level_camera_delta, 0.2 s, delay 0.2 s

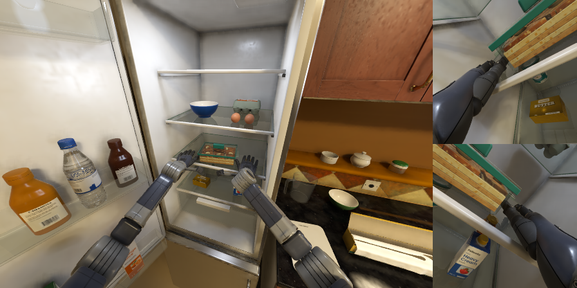R 144 475 605, 13 88 47, 28 -48 83, 33, tips 64 100 74, 27 144 97, 5 153 102, -18 145 97, -40 123 85. L -144 475 662, 5 87 48, -4 49 -87, 33, tips 63 -100 74, 26 -144 97, 5 -153 102, -18 -145 98, -40 -123 85. Base. Head 2 26. Camera 845, 0 44 90, 100 0 0

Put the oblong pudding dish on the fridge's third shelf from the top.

R486492456501498498502t506498498i501500500m500500500r500500500l500500500 L497491454502502501501t505501497i500501501m500500500r500500500 B500500500
